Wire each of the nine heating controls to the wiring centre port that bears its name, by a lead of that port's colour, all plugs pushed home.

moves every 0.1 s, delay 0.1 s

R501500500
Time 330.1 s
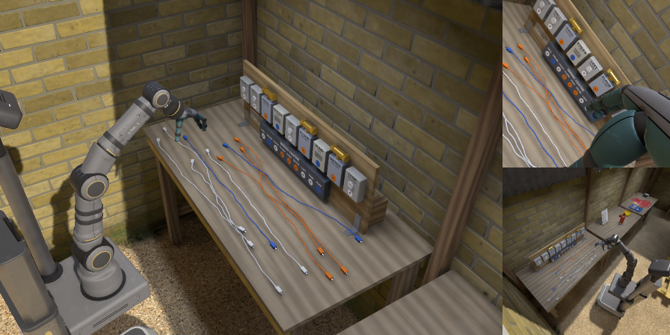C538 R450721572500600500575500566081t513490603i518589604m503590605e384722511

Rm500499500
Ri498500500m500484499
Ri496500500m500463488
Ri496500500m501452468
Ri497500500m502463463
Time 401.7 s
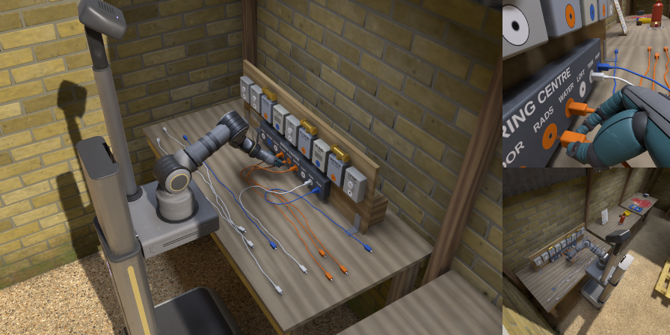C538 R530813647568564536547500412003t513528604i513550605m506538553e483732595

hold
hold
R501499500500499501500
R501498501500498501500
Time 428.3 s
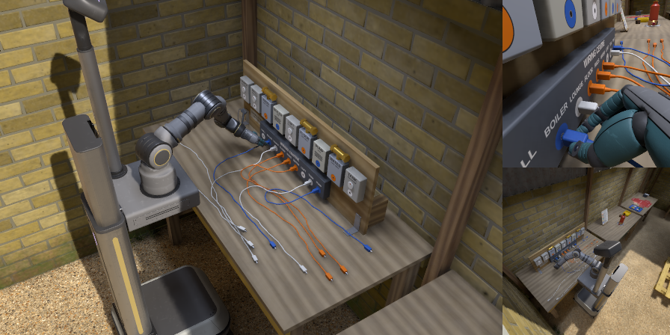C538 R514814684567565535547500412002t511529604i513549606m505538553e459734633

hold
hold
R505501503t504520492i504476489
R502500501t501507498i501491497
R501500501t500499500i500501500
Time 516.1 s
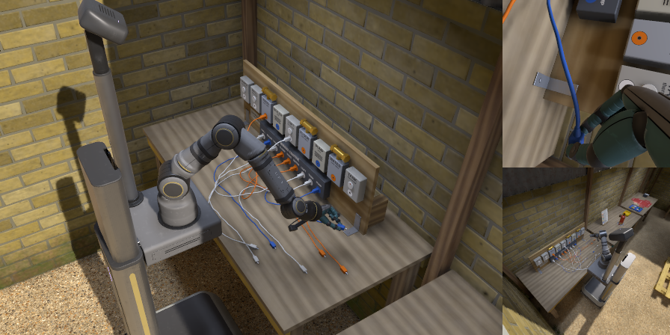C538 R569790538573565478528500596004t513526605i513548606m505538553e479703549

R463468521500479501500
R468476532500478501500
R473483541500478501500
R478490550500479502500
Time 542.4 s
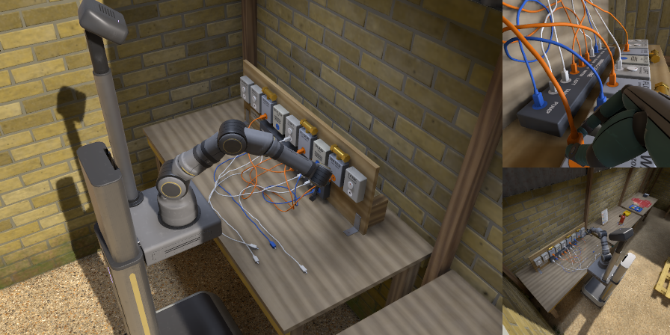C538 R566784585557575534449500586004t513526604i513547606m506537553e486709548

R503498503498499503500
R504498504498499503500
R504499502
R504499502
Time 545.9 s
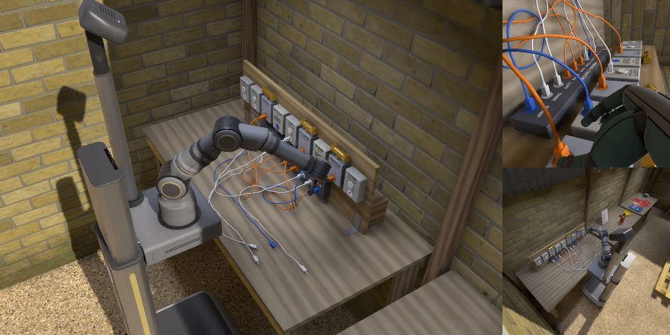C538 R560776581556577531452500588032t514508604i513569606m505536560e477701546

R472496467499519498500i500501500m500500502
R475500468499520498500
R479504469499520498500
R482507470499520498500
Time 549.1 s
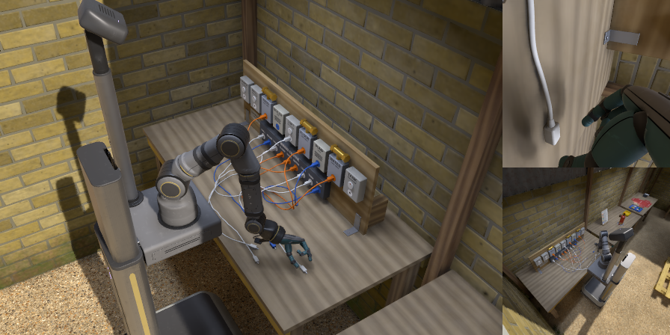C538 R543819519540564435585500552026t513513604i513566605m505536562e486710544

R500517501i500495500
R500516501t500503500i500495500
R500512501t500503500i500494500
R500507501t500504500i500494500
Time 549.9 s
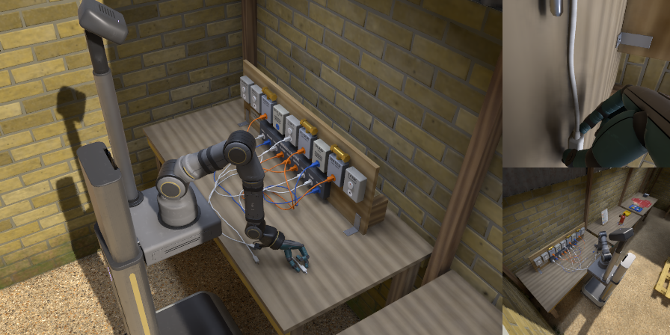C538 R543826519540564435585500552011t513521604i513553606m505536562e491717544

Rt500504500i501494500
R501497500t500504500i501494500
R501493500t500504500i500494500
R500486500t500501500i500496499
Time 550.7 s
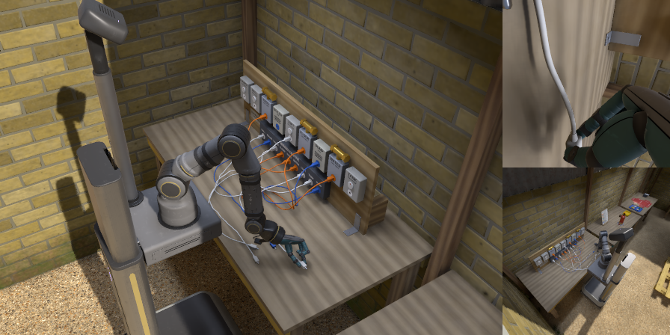C538 R543817519540564435585500552005t513523604i514545606m505537560e486709545

Rt501515496i502488496m500500497
Rt501513497
hold
Ri503485495m500500497
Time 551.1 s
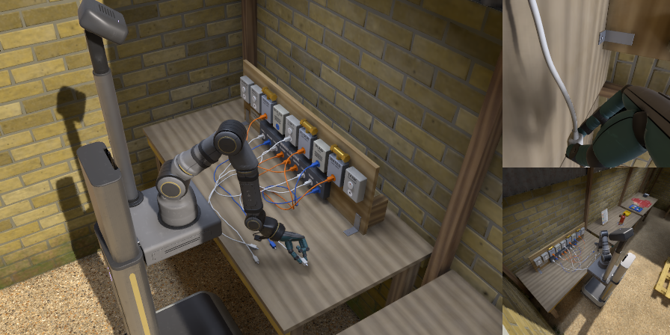C538 R543816519540564435585500552004t512525604i513547606m505537557e484708545

hold
R501499501500499500500
R503495504500495500500m500501498
R505490508500491500500
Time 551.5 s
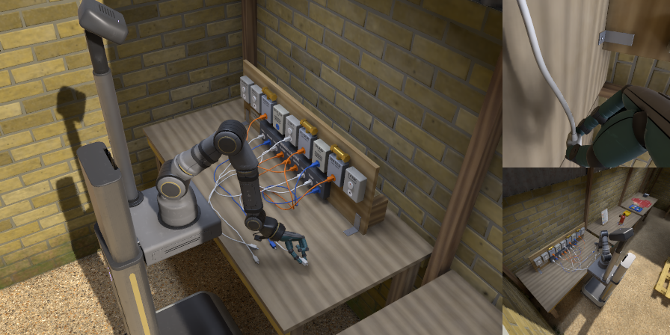C538 R543815520541564436584500554004t512525605i516546606m505537554e484707545

R508484513500486501500
R511480517501482501500t503513497
R513477520501479501500
R514476521501478501500t504513497m500500499
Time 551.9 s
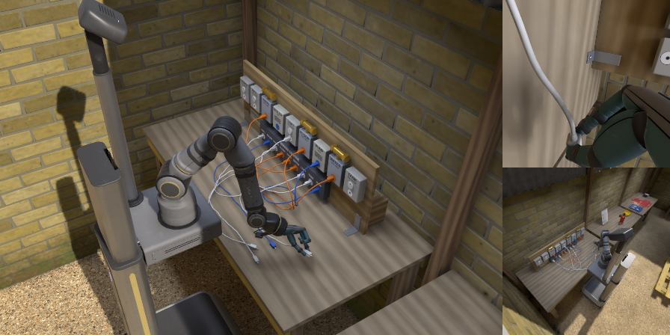C538 R547808526554565446571501571004t512525605i517546607m505538553e479702543

R513476520500478501500
R513476520500478501500
R514476520500478501500
R514476520501478501500
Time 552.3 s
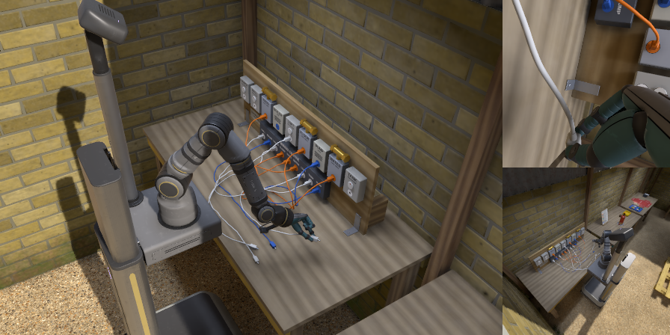C538 R551800533564566461551501586004t513525605i517546607m505538552e474699541

R514476520501478502500t504513496
R514476520500478501500
R514477520500477501500
R514477521500477501500
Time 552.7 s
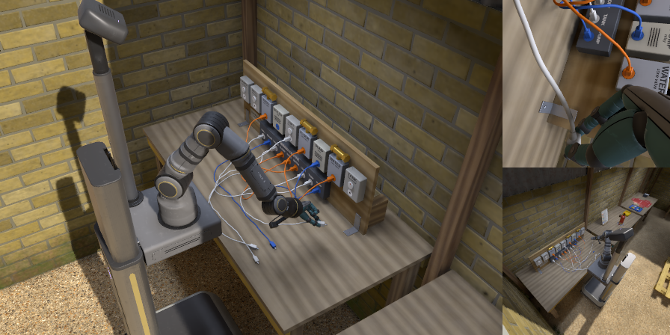C538 R558790543572567483521501598004t514525605i517546607m505538552e471697540

R515478521500477502500
R516481520500478502500
R517485519501478501500
R519489519501478501500
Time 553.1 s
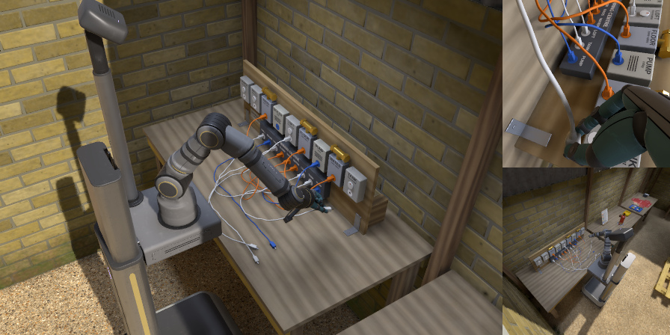C538 R563783551573568505493501600004t514525605i517546607m505538552e474700540

R521494519500478501500
R523498519500478501500
R524502518501479501500
R524505518501480501500
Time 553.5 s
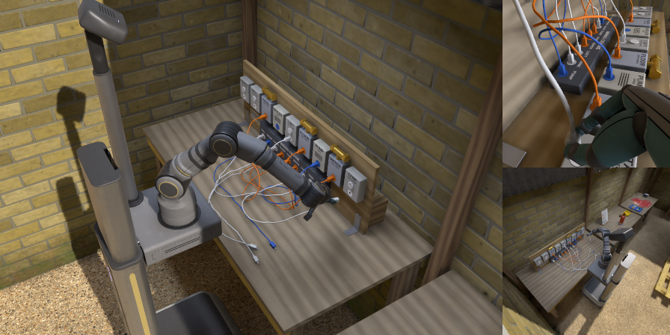C538 R571782559567569525465501594004t514525605i517546607m505538552e485709540

R521507515500483501500t504513496
R517506511500487500500
R510503506
hold
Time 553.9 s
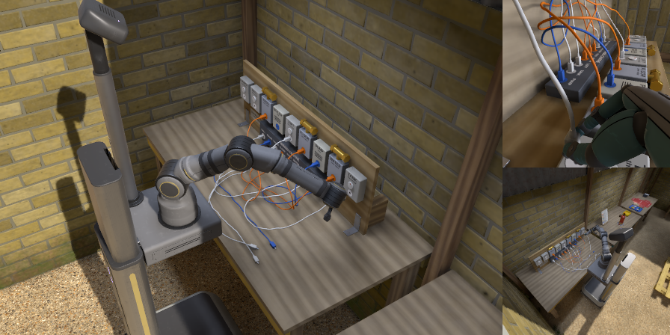C538 R577784564561570537448500586004t516525605i516546607m505538552e493720540

hold
hold
R500499500500500500500
hold
R500499500500499500500t500513496
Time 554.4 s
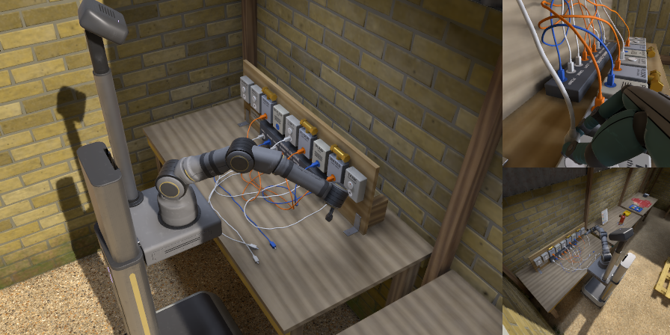C538 R578784564561570537448500586004t517525605i516546607m505538552e493720540

R501499500500497499500
R502499501501495499500
R503498502501494499500
R503498502501494499500
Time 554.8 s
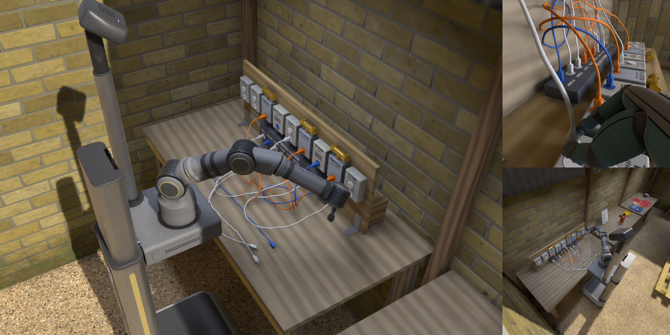C538 R578783564560569541444500583004t516525605i516546607m505538552e494723539

R503498502
R503500502500498499500
R503500502
R504500502
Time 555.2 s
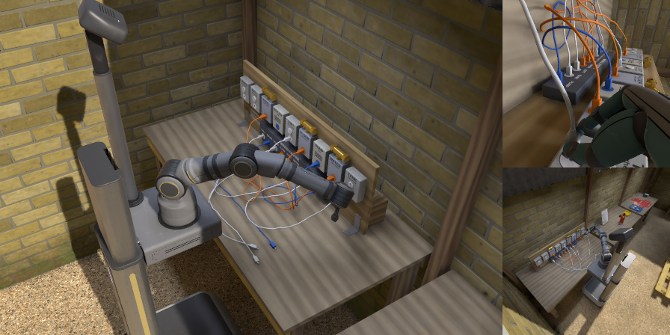C538 R579783565559568543441500581004t516525605i516546607m505538552e495725539

R504499502
R505499503
hold
hold
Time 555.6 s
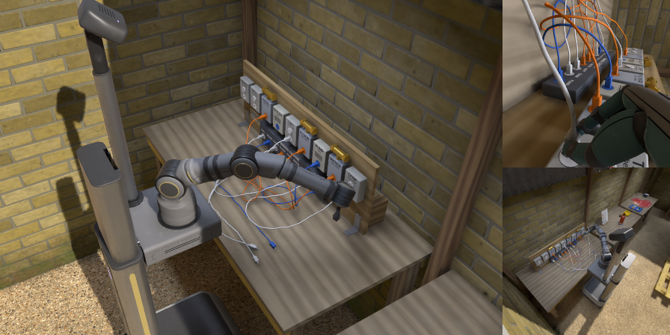C538 R580783566559568543441500581004t517525605i517547607m505538552e496727540

hold
R504501503t500520493i501479490m500500501
R506501504t501529488i503470483
R509501505t501530487i504469482
R512501506t501530486
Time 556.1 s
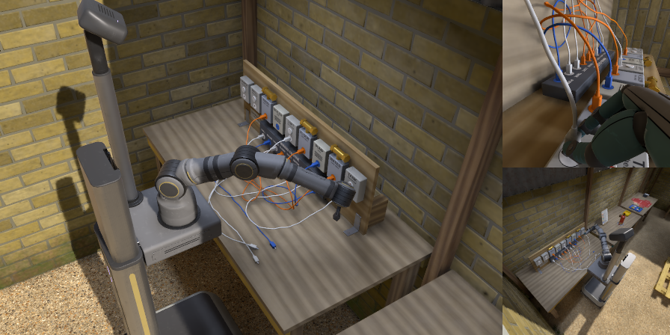C538 R580783566559568543441500580003t518526605i514546606m505538553e497728540

R514501507t499529487
R514502507
R513502506
hold
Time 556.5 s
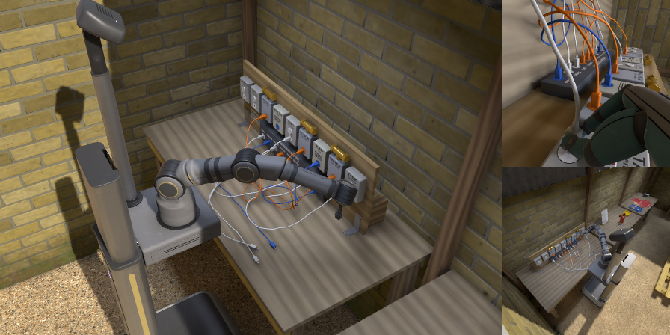C538 R582783567558569543440500580001t522529604i514547606m505538553e498732540

hold
hold
R508503503501502499500t497514495i503483493
R504503501501504498500t499500500i500499500
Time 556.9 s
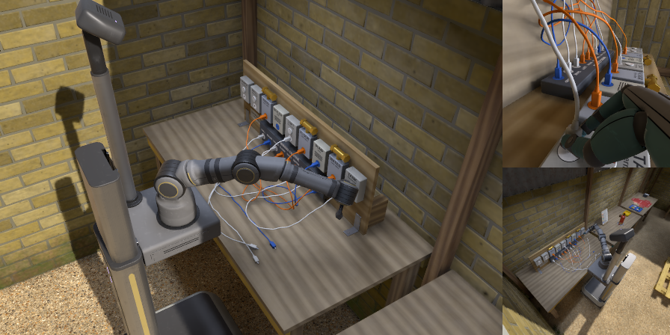C538 R582783567558569543440500580001t522529604i514548606m505538553e498732540

R499504498501506497500t500499500i500501500
R493504494502507497500t500498500i500501500e487473493
R487503492502507497500t499498500i500501499
R485503490501506498500t500498500i499505500
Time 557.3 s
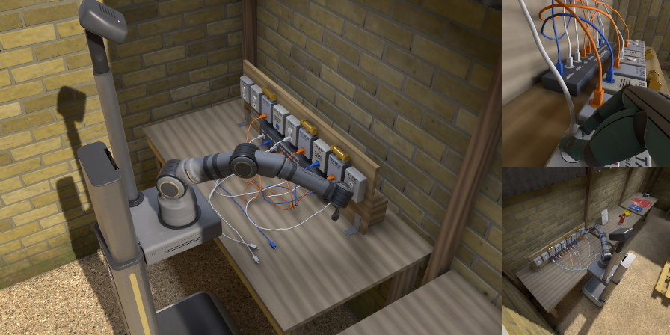C538 R581783566563566541446500584005t522526604i513549607m505538553e496725540

R488502493500504498500t496493500i499513499m500499503
R494501496500502499500t494493501i499515498m500500505
Rt493496500i500510498m500500503
Rt494501500i500500498m500498504
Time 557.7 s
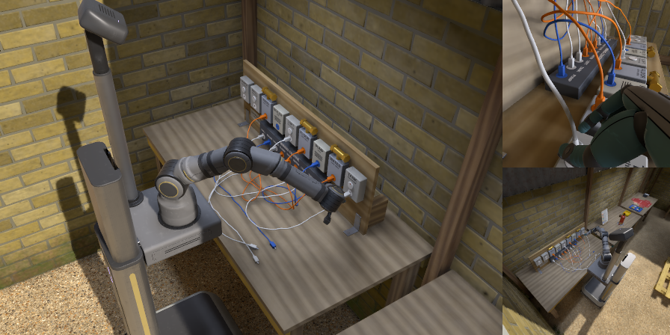C538 R577784563567564538450500587017t517520605i512561606m505537557e492719538

Rm500499505
Rt497504500i500497500
R500501500t498504500i500496500m500501503
R500502500t499504500
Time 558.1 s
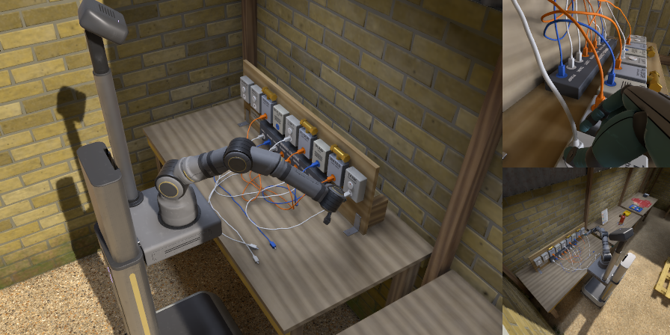C538 R577784563566564538450500587011t513523604i512558605m505536562e492719538

Rt500503500i500495500
Rt500503500i500496500
R501500501t500503500i500496500
R502500502t500504500i501495500
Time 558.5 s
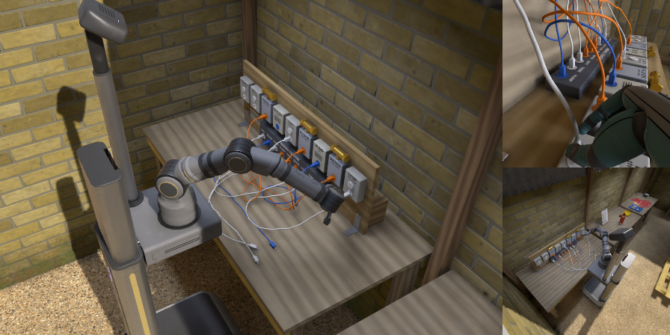C538 R577785563566564538450500587005t513527604i513553605m505537562e492719538

R503499503t500504500
R503498503t500504500i501495500
R504498503t500501500i500499500
R505498504t500504498i501495498m500500499
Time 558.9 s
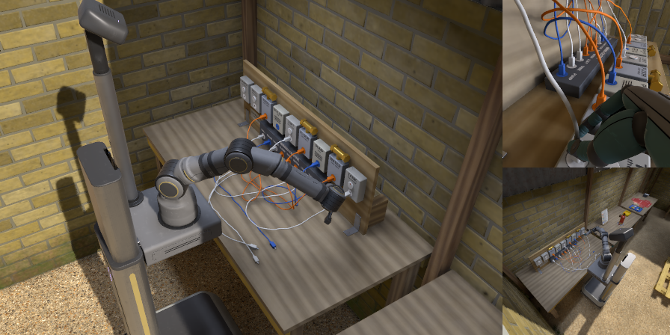C538 R578784564566564538450500587000t514530605i514549606m505537562e492720538

R506499505t500508497i501492497m500500497
R507499506t498505498i500495498
R508500507i500495498m500500497
R509500506t498506498i501494498m500500497
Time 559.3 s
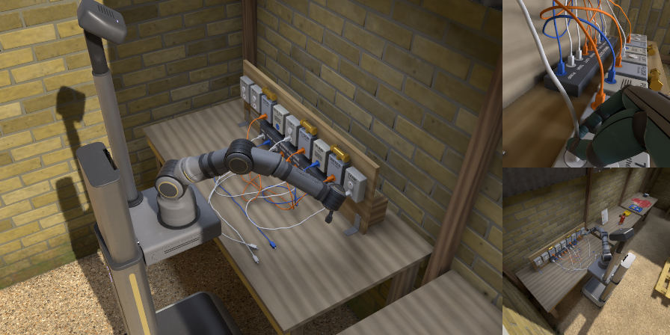C538 R579784565566565538450500587000t516531604i514548604m505537559e493721538

R508500506t498508498i501493498
hold
Rt498509497i501492497m500500497
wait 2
R503501502t497506498i500495499
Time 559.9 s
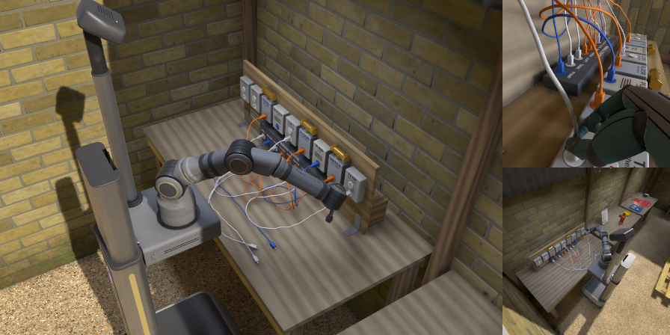C538 R579784565566565538450500587000t517531604i515547604m505537555e493721539

R499500500t496495500i499506501m500500502
R498500499t496482501i498519501m500500504
R496498498t497478501i498523501m500498505
R491495495t497477500i499520500
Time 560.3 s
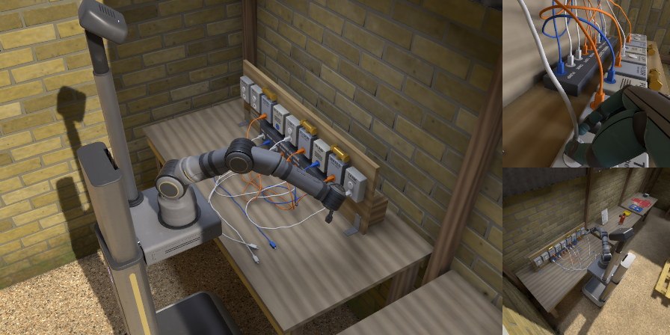C538 R579784565566564538450500587012t514523604i513557605m505537557e492720538

R485488491t499489500i500509500m500500504
R477477487
R472470484
R478476488t500501500
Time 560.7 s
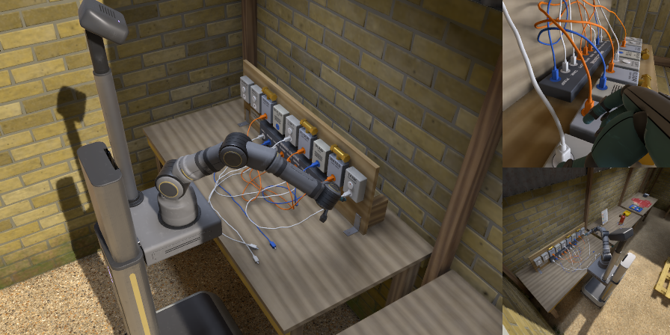C538 R571777560567564538450501587034t512507605i513571606m505536562e486711537

hold
hold
hold
hold
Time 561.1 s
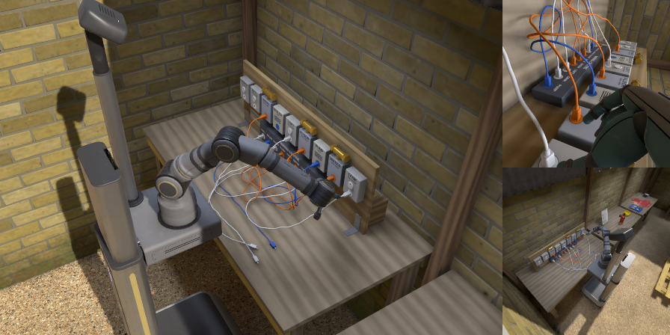C538 R568774558567564538450500587033t512508605i513571606m505536562e484708537

B500501500
B498507500
B495519500
B491533500
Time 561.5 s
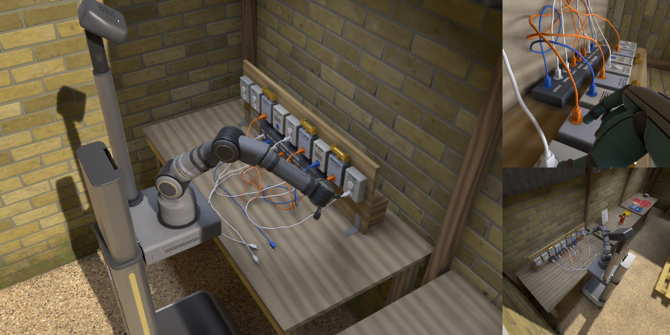C538 R566774560566564538450500587033t512508605i513571606m505536562e481708540

B487544500
B485553499
B484558499
B484560500
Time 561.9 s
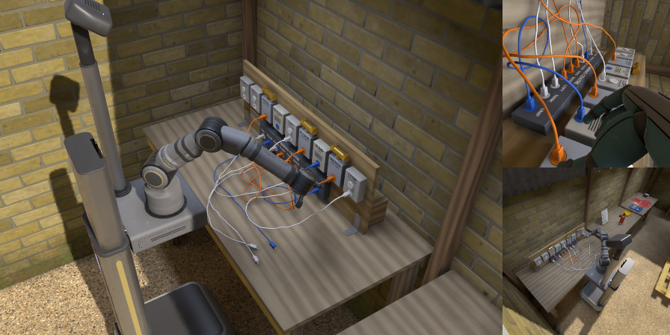C538 R552774574566564538450500587033t512508605i513571606m505536562e470708551

B484558500
B485553500
B487545499
B491534499
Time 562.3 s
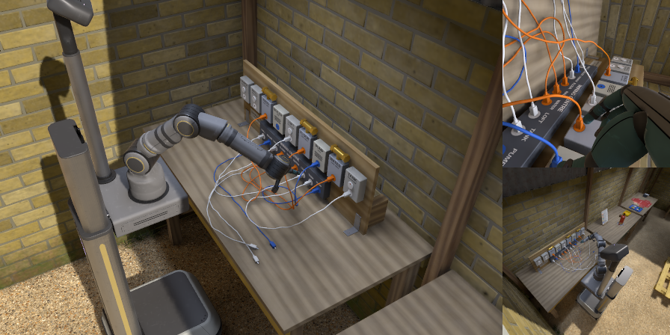C538 R533774593567564538450501587033t512508605i513571606m505536562e448708572

B494520500
hold
hold
hold
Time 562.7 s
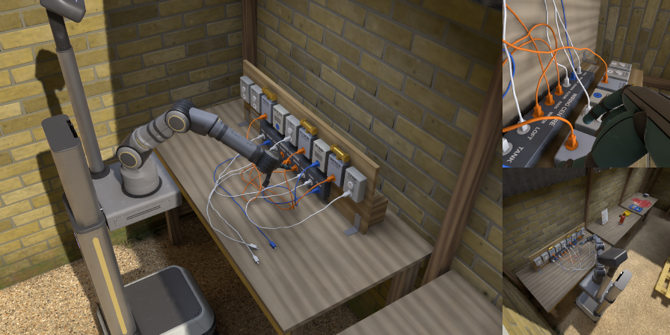C538 R529774596567564538450500587033t512508605i513571606m505536562e445709575

hold
hold
hold
hold
R499500494500504500500
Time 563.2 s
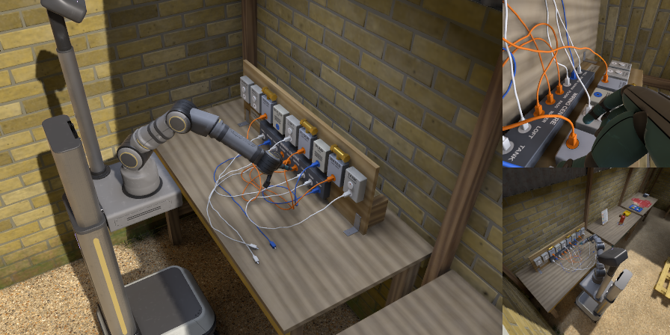C538 R529774596567564538450500587033t512508605i513571606m505536562e445708575

R497501487500509500500
R496504480500515500500
R495506476500518500500
R494510474500521500500
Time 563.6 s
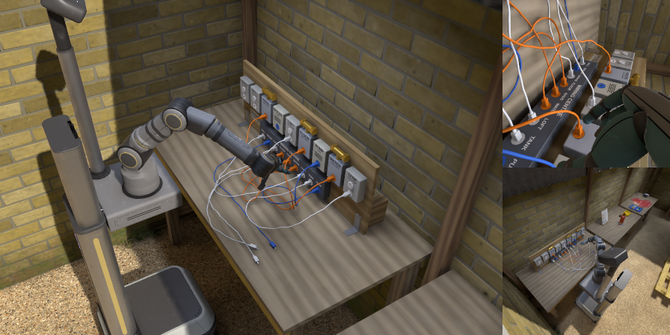C538 R528775589572564527465500594033t512508605i513571606m505536562e441705575

R493512474500522500500
R493515475500522500500
R493517476500522500500
R493520477500522500500
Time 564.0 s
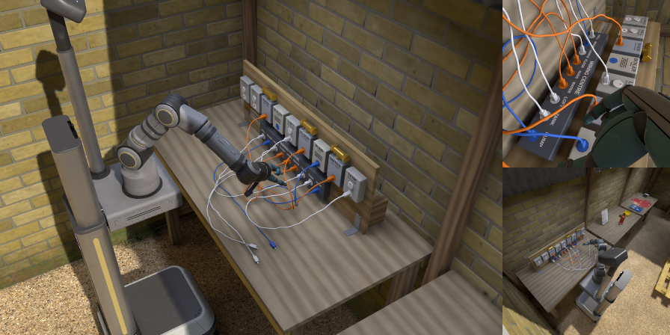C538 R526780579577564506493500600033t512508605i513571606m505536562e436701574

R493521479500521500500
R494523479499522500500
R494523479499522500500
R494524480500522501500
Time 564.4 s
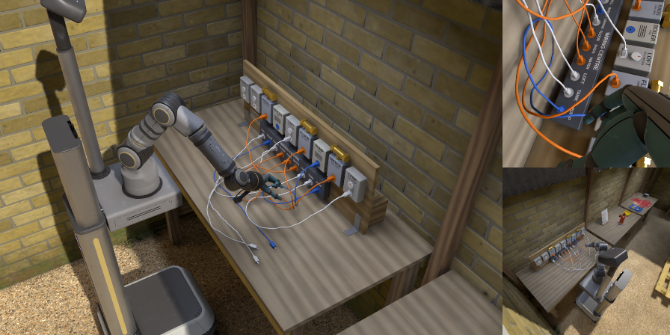C538 R524789570575564484521500598033t512508605i513571606m505536562e435700573

R494525480500522500500
R494525481500522500500
R494526481500522500500
R495525481500522500500
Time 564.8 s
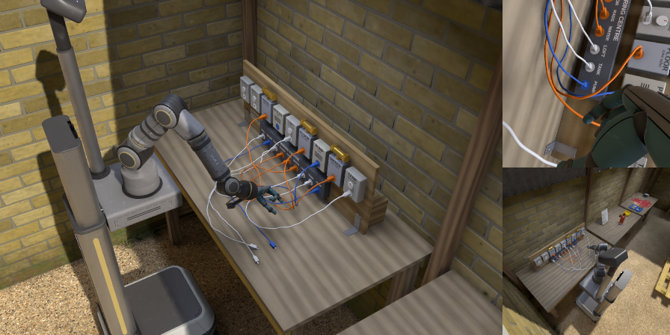C538 R521798562568564464548500588033t512508605i513571606m505536562e437702573

R495526480500522500500
R495525479499522500500
R495525480500522500500
R496525480500522500500
